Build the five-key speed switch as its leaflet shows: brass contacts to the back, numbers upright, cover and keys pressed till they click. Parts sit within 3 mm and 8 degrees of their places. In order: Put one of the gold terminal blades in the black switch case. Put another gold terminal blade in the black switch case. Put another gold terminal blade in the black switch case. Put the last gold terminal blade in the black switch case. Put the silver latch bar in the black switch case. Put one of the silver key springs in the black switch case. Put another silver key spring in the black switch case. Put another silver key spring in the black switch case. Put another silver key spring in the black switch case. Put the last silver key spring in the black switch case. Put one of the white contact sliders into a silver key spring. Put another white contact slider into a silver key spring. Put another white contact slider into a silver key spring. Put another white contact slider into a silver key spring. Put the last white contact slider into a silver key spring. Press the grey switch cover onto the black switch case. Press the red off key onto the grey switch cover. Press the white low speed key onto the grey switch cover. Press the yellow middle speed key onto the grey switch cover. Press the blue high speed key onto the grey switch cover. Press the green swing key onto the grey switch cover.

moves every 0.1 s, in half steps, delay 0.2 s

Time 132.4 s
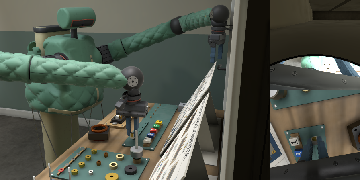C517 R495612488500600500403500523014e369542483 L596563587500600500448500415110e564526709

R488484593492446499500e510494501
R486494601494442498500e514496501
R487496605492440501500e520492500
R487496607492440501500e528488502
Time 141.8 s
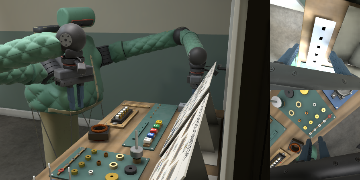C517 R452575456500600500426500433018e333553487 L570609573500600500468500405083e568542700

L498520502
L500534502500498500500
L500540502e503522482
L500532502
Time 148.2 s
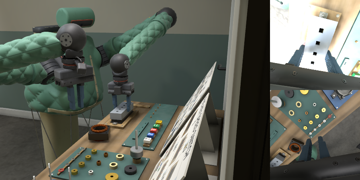C517 R452575456500600500426500433018e334553487 L481612548502600499595497469054e539513653

L502500498502500502500e503522486
L500504502504500506500e505526486
L500508504
L500512504
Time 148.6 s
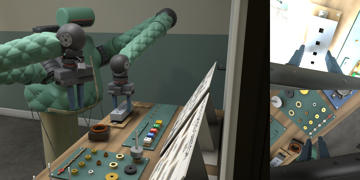C517 R452575456500600500426500433018e334553487 L482613547503600498595497469054e539514652

L500516504500500500500
L500518502
hold
L500518502
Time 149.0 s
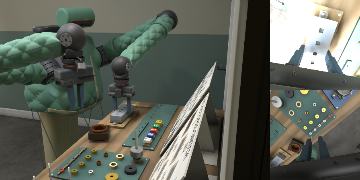C517 R452575456500600500426500433018e334553487 L481615547499600500595501469054e540516652

L500516502
hold
L500514502
L500504502
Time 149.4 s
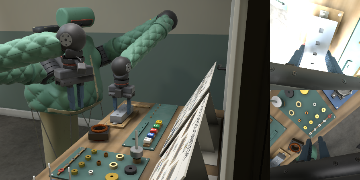C517 R452575457500600500426500433018e334553487 L481615548500600500595500469054e540516651

L500494502
L500492502
hold
hold
hold
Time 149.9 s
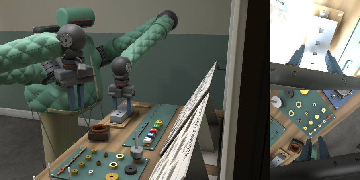C517 R452575456500600500426500433018e334553487 L481615548500600500595500469054e540516652

L500492502500500500512
hold
hold
hold
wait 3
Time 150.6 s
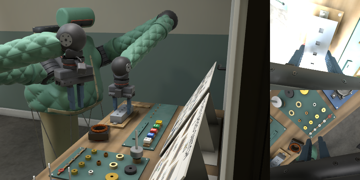C517 R452575456500600500426500433018e334553487 L481615548500600500595500469054e540516652

hold
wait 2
L498486504
L500474502
L507470493
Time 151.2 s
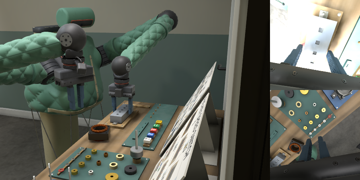C517 R452575456500600500426500433018e334553487 L482615547500600500595501469066e540516652

L518474478500500500470
L535484457
L549492438e491528459
L558496423
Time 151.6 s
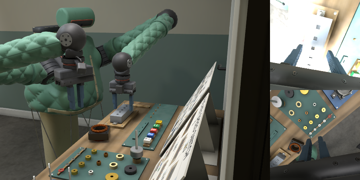C517 R452575457500600500426500433018e334553487 L483610545500600500595500469066e540515652

L563496417498500498500
L566498418
L564496421
L564496419
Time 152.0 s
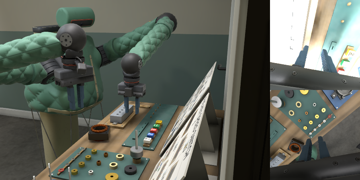C517 R452575456500600500426500433018e334553487 L495609530500600501595501469036e538520645

L562498419
L558504427
L549512440e469550440
L531518461
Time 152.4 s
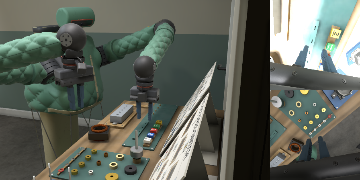C517 R452575456500600500426500433018e333553487 L508609512500600501595501469036e534529635

L513518485
L504512498
hold
hold
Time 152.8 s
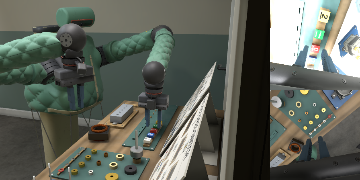C517 R452575456500600500426500433018e334552487 L515613503500600501595500469036e531535628

hold
L498504502
L500512502
L498518502
